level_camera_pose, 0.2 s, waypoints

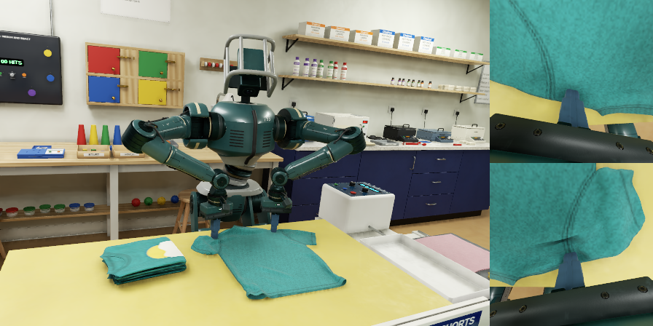R -63 554 1169, -1 100 0, -80 0 -60, 0. L 157 554 1260, 1 100 -1, -99 0 -10, 0. Base. Camera 1368, 2 23 97, 100 -8 0
R484638542499600500420500440000 L539638565501600499401500490000 B500500500

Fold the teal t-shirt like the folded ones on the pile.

R483639542499600501420500440000 L539639565
